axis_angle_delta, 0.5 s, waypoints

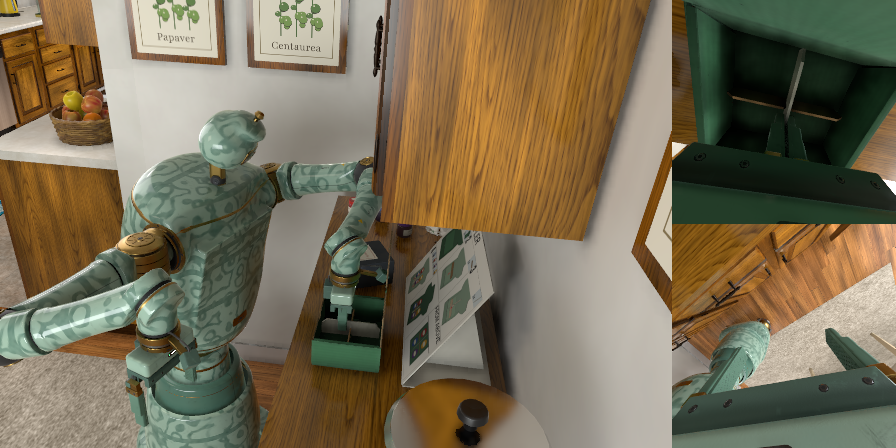R 359 -444 130, 0 0 -100, 0 -100 0, 110. L 485 -16 49, 1 1 -100, 35 -94 -1, 2. Base. Camera 932 -955 859, -40 79 -47, 88 47 4

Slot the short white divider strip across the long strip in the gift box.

right position: 0.0 0.0 0.0; rotation: -0.42 -0.90 0.07 0.1
left position: 0.0 -0.1 -1.4; gripper: 0.0
